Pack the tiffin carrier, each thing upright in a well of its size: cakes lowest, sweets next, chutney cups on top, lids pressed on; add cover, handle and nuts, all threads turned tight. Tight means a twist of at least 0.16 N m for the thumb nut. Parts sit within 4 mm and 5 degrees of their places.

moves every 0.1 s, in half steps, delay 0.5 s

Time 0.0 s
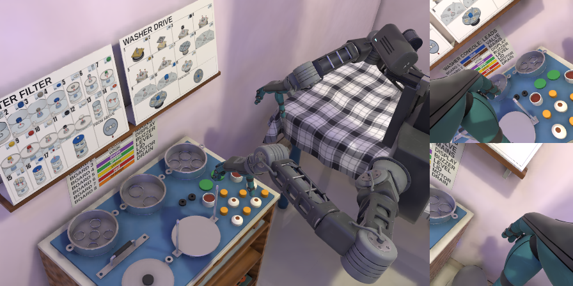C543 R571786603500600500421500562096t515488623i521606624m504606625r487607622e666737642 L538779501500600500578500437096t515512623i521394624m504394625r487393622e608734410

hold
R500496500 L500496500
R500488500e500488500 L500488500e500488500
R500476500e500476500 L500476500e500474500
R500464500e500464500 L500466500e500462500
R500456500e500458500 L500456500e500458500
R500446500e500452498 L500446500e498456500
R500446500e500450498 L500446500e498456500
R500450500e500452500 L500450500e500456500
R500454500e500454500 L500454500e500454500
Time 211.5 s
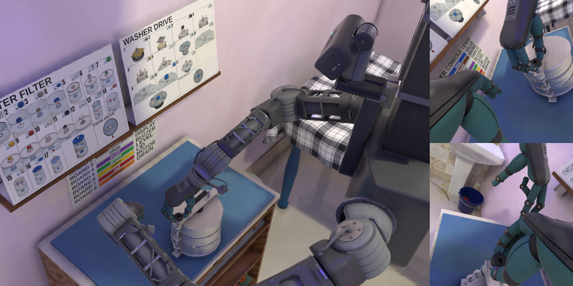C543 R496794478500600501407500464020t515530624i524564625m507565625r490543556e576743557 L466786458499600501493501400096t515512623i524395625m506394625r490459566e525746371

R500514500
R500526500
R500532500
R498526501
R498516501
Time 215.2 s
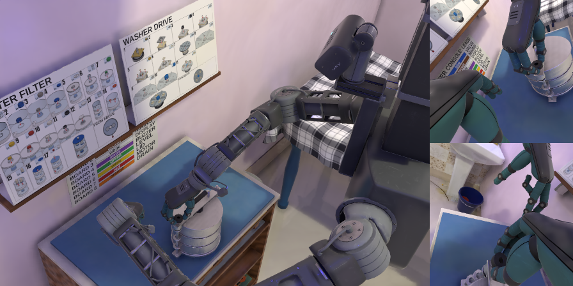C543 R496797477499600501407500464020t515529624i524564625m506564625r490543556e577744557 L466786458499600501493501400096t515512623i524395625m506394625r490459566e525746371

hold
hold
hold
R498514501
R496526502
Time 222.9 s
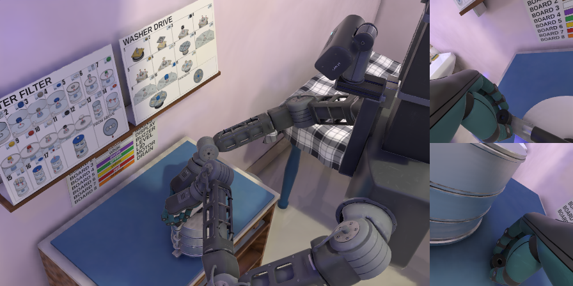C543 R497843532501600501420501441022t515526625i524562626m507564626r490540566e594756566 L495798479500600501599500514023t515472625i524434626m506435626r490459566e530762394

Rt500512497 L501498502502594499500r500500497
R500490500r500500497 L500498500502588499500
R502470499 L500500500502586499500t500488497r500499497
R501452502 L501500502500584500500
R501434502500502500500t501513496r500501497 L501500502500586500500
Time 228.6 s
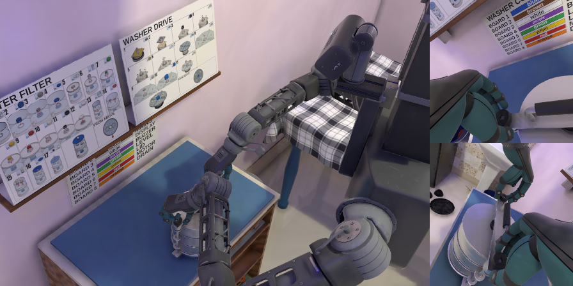C543 R524800515500600500421501439030t515524625i523570625m506569625r490540565e612736587 L495798479500600502599500487030t515476625i524430626m506431626r490460566e528757384

R500500500500506500500 L500500500500504500500
R499500498500508500500i500495500m500495500 L499500498500508500500t500493500i500506500m500506500
R499500498500514500500t500500499i500495500m500495500 L499500498500516500500t500498499i500502500m500502499
R501502497502542499500t500503499i500499499m500499499e511534491 L499500498499540498500t500493498i500503499m500504498
R502502499502572499500t501508498i500498499m500498499r500500499 L499500498499564498500t500488496i499505498m500506497r500500497
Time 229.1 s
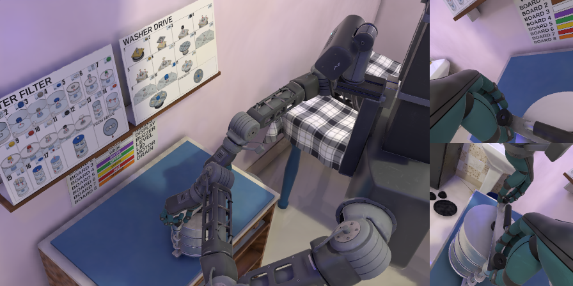C543 R524800515501600500422500438030t515524625i523570625m506569625r490540566e612736587 L495798479500600501599500514030t515476625i524430626m506431626r490460566e529760391

R501502497500594500500t502514497i499496499m500496498r500500497 L501500497500584500500t500485496i499506498m500507497e493464427
R499500498501606502500t503515497i499494499m500493498 L499500498500594500500
R497500499501612502500m500493497r500500497 L499500498502598499500t499487496r500500497
R497500499501612502500i499494498r500500497 L499500498502600499500
R497500499501608502500t504513496 L499500498502596499500r500500497e490452461
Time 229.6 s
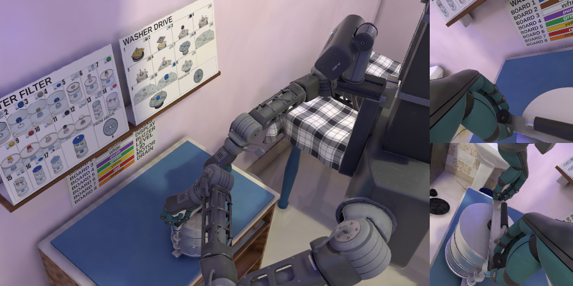C543 R524800515501600500413501450022t514527624i524564626m506563626r490540566e613739587 L495798479500600501600500500021t516472625i524436626m506435626r490460566e528759387

R499500498502602499500r500500497 L497498499502590499500e482448479
R499498498502590499500 L497498499502580499500r500499497
R499500498502568499500r500501497e457522445 L497498499503562501500
R498500496502550499500e446470480 L498498501502546499500
R498498496502542499500e430420508 L498498501500538500500t498488496r500499498
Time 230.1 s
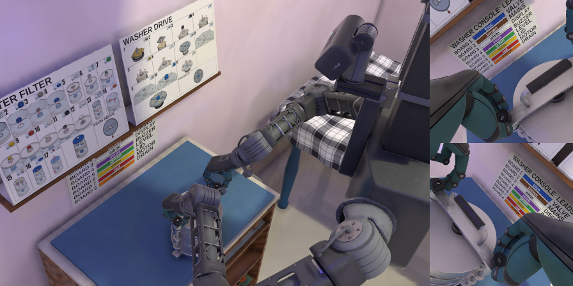C543 R524800515500600499408501538020t513529625i524564625m507564625r490540562e607754577 L495798479500600500569500428019t516470624i524436625m506435625r490460561e527749371

R497498499500542500500i499493498r500501498e427402512 L498498501500536500500
R498500501499542498500e437414501 L500498500500538500500
R498500501499560498500e434412483 L498498501500552500500r500498499
R498498501499584498500t504512497m499493498r499502499e429410465 L498500501500574500500
R498498501501576497500e446434466 L498498501500566500500
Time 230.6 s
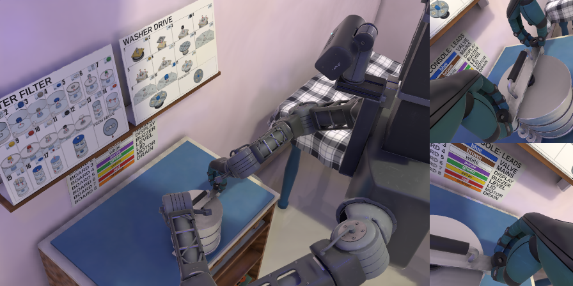C543 R525800515500600500455500589020t514530624i524565625m507564625r490541558e594760563 L495798479500600501513501401019t516470624i524436625m506435625r490459558e524742369

R498498501501540497500 L498498501500536500500
L500498500
hold
L498498501500500500500
hold
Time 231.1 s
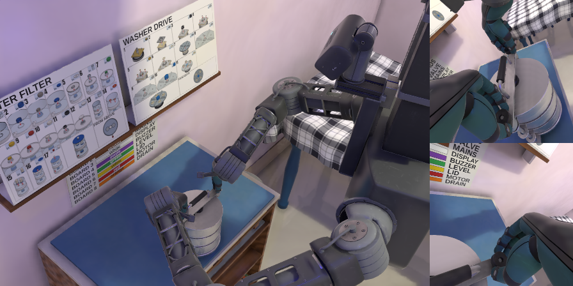C543 R524800515500600500502500600020t514530624i524565625m507564625r490542556e576737561 L495798479500600501470501405019t515470624i524436625m506435625r490457555e522742376

hold
R498498501
hold
hold
R498498501501496502500t501509498i499495499m500496498e496486502 L499498503500496500500t500491498i499504499m500505499
R498498501499488503500t500503500i500499500m500499500e496474506 L499498503500488500500t500497500i500501500m500501500
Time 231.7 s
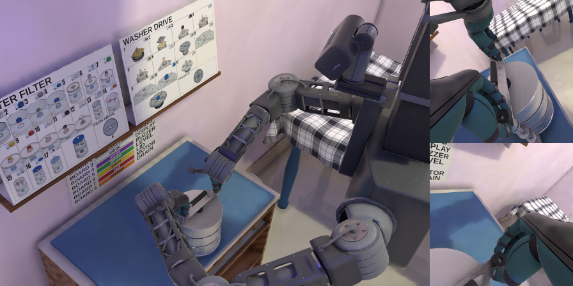C543 R524800515501600500520500598020t515529624i524565625m506564625r489544555e573734559 L495798479500600501455501411020t515470624i524436625m506435625r490456555e521742379

R496498502498454501500t500499500i500501500m500501500e502458521 L499498503500460500500t500501500i500499500m500499500
R496498502500420500500t500497500i500503500m500503500 L498500501498428501500t500503500i500496500m500496500
R498498501500406500500t500496500i500504500m500504500e523454543 L500500500500414500500t500503500i500495500m500496500
R502500499500406500500i500503500 L502500499500416500500t500502500e517506462
R503500501500408500500m500502500r500499502 L503500501500418500500t500502500r500501503
R503502501500408500500r500499505 L503502501500418500500r500503506
R501500502500408500500 L501500502501416502500r500503506
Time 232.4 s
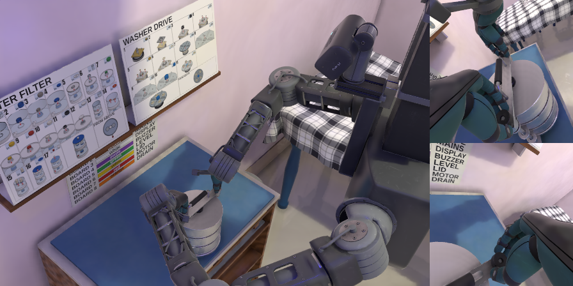C543 R524800515500600500498500600023t515528625i524566626m506565626r489544555e573729561 L495798479500600501473501404023t515473625i524435625m506434626r490456555e521742377

R500500500500400500500r501499505e564468557 L498500501500410500500r500502506
R501500502499394498500r501499505 L499498503500402500500r500500505
R501500502499390498500e563458545 L499500503500398500500r500500504e501526532
R501500502498390501500r500499504 L498500501501400502500e501544569
R498498501498402501500r500499502e522442510 L497500499498412501500
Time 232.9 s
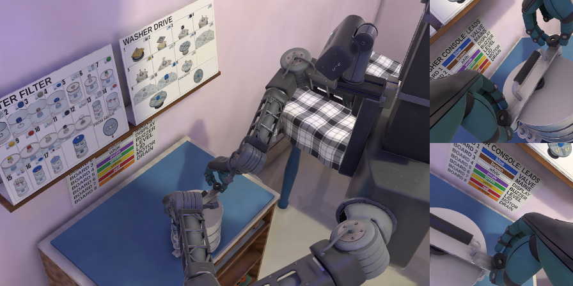C543 R524800515500600500424500565029t515525625i524569625m506569626r489543559e582719573 L495798479500600500545500411029t515475625i524431625m506431626r490459559e525743369

R498500501497418499500 L501502502497424499500
R497498499497428499500e464404461 L500498500498434501500
R496498502498450501500 L500500500498454501500
R495496504
R498500501500496500500 L499502498
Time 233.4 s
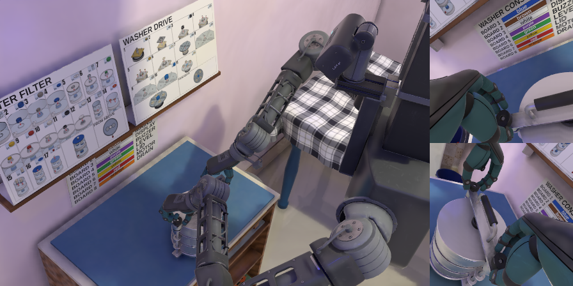C543 R525800515500600501403501477029t515525625i524569625m506569626r490541565e597709585 L495798479500600502597500475030t515476625i524431625m506431626r490460566e526752379

hold
Rt500503500i500497500m501497500 Lt500497500i500503500m500504500
R502500499500502500500t500506500i500495500m501495500 L500500500500502500500t500494500i500505500m500506500
R502502499500504500500i500495500m500494500e514524518 L502500499500504500500i500505500m500506500
R502502499500508500500t500501500i500495500m500494500e518536523 L501500497500508500500t500498500i500505500m500506499
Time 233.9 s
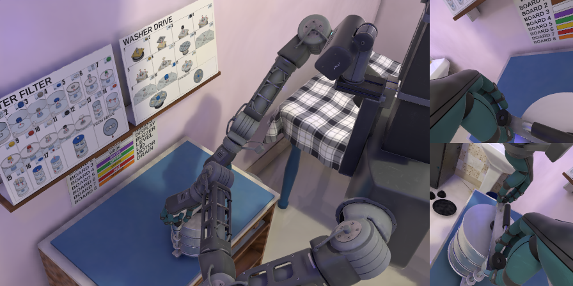C543 R524800516500600500422501438029t515525625i524569625m506569626r490541566e592692579 L495798480500600501599500515030t515476625i524431625m506431626r490460566e527758391

R500500500500510500500m500494500e517534519 L499500498500510500500i500501500m500503499
R501502497499530498500t501506498i500498499m500498498 L500500500500528500500t500493498i499503499m500504498r500500499
R504502498499558498500t502513497i499497499m500497498r500500498 L502500499500552500500t500487496i499505498m500505497r500500497
R503502501500580500500t503517495i499495498m499496497r500500497 L501500497500570500500t501485496i499506498m500506497
R500500500501594502500t503514496m499493497e493566499 L499500498500584500500r500500497e496462430
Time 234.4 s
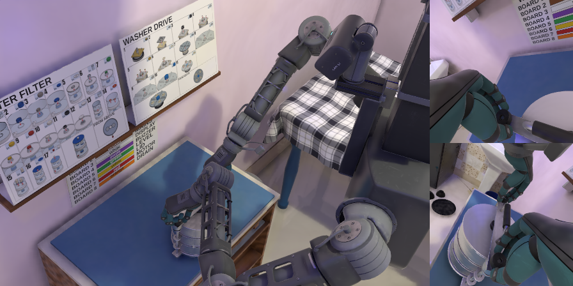C543 R524800515500600501421501439022t514527625i524565626m506564626r490541566e593693580 L495798479500600501599500513022t515472625i524435626m506435626r490460566e527758391

R499500498501606502500t503513497i499493498r500500497 L500500500500594500500t500488497i499507498m499507498r500500497
R497500497501612502500r500500497e442544462 L500500500502598499500t500490497i499506498m499506498
R497500499501612502500m500494498 L500500500501598497500t500488497r500499497
R497500499503604501500r500500497e432536442 L500500500502592499500i499507498r500499497e487452471
R499500498502598499500e435528439 L500500500502586499500
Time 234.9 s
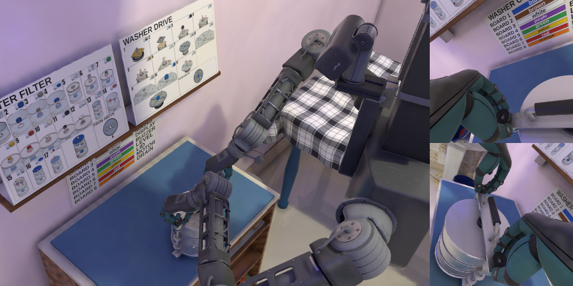C543 R525800515501600500402501479019t514530624i524564625m506564625r490541563e599709586 L495798479500600500596500473020t516471624i524435625m507436625r490460563e527755382

R499500498502594499500e442522440 L500500500500582500500r500499497
R499500498502592499500t504514496i499495498r500501498 L500500500500582500500t500489497i499506498
R499500498502592499500 L500500500500582500500t500488497i499507499r500499498
R497500499500596500500e461522445 L500500500500588500500r500499499
R497500499500596500500r500501499e457490446 L500498500502586499500
